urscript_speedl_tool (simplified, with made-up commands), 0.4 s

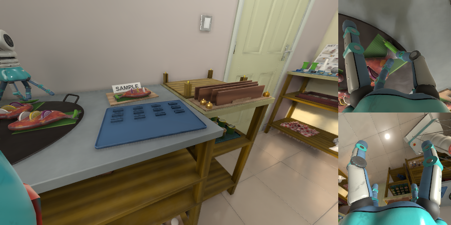R 434 -92 -163, 0 100 0, -77 0 64, 126, tips 0 -73 123, 72 0 123, 0 72 123, -72 0 123. L -611 187 506, -1 100 1, -37 -2 93, 10, tips 0 13 122, 88 0 115, 0 -11 122, -90 0 114. Base. Head 40 27. Camera 221, 0 45 89, 100 0 0

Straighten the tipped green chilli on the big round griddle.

right: speedl(in_tool([0.000, 0.000, 0.000, 0.00, 0.00, 0.00]), a=5)
right: rq_move(0)
right: set_thumb([0.000, 0.000, 0.000])
right: set_index([0.000, 0.000, 0.000])
right: set_middle([0.000, 0.000, 0.000])
right: set_ring([0.000, 0.000, 0.000])
left: speedl(in_tool([0.000, -0.002, -0.028, 0.00, 0.00, 0.00]), a=5)
left: rq_move(218)
left: set_thumb([0.000, 0.002, 0.003])
left: set_index([0.014, 0.000, -0.009])
left: set_middle([0.000, -0.003, 0.003])
left: set_ring([-0.010, 0.000, -0.008])
set_base([0.000, 0.000, 0.000])
set_head([0.00, 0.00])
